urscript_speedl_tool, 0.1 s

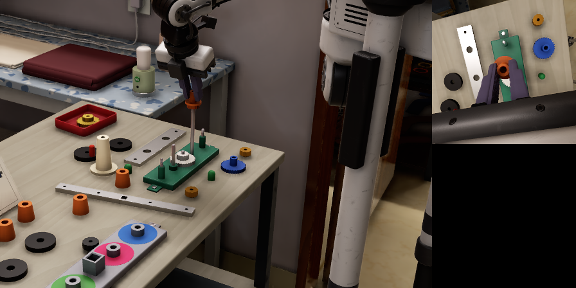R -27 554 1423, 17 92 35, 89 1 -46, 15. Base. Camera 716, 2 43 90, 100 -4 0

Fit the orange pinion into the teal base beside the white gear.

speedl(in_tool([-0.052, 0.001, 0.129, 0.00, 0.00, 0.00]), a=5)
rq_move(255)
set_base([0.000, 0.000, 0.00])
